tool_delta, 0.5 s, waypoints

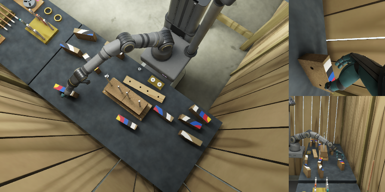R -494 1185 267, -56 79 24, -41 -1 -91, 55, tips 13 6 105, 18 73 105, 3 73 105. Base. Camera 1296, 0 98 19, 100 0 0

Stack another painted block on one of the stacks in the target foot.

R503503511499496497498t500503500i500497500m500498500 B500500500
